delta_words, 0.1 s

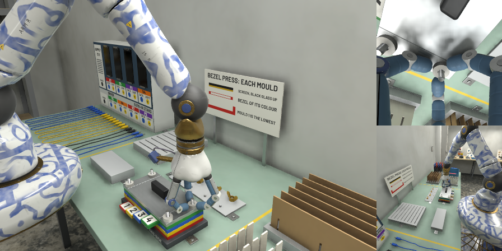R -2 412 557, 0 100 1, 78 0 63, 23, tips 0 -19 131, 18 9 132, -18 9 132. Base. Camera 473, -1 35 94, 100 2 0

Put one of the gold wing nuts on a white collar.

R right 0 open 4t500497501i501501500m498500501 B500500500
